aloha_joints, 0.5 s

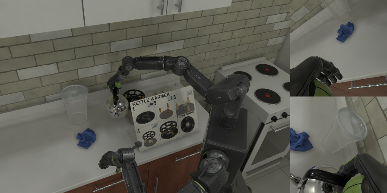R joints 112 28 -110 58 102 -67 21, 651 -209 234, -17 -3 -98, 97 14 -17, 0, tips 16 43 121, 24 50 125, 5 42 121, -10 41 57, -21 41 52. L joints 66 59 -60 115 65 -71 29, 492 212 130, -1 0 -100, -92 40 1, 42, tips 15 -18 124, 21 -75 126, 4 -76 125, -13 -76 122, -28 -78 109. Torso joints 469. Base. Camera 154 904 1206, 21 -75 -63, -95 -31 5
[1.159, 1.023, -1.055, 2.005, 1.137, -1.236, 0.515, 0.44, 0.015, -0.018, 0.124, 0.021, -0.075, 0.126, 0.004, -0.076, 0.125, -0.013, -0.076, 0.122, -0.028, -0.078, 0.109, 1.952, 0.486, -1.925, 1.012, 1.780, -1.163, 0.362, 0.00, 0.016, 0.043, 0.121, 0.024, 0.050, 0.125, 0.005, 0.042, 0.121, -0.010, 0.041, 0.057, -0.021, 0.041, 0.052, 0.469, 0.000, 0.000, 0.000]

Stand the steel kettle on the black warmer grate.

[1.161, 1.023, -1.055, 2.006, 1.138, -1.237, 0.515, 0.44, 0.015, -0.018, 0.124, 0.021, -0.075, 0.126, 0.004, -0.076, 0.125, -0.013, -0.076, 0.122, -0.028, -0.077, 0.109, 2.025, 0.642, -2.019, 1.068, 1.705, -1.210, 0.588, 0.00, 0.019, 0.069, 0.108, 0.017, 0.030, 0.115, 0.004, 0.033, 0.115, -0.010, 0.042, 0.056, -0.021, 0.041, 0.051, 0.468, 0.000, 0.000, 0.000]
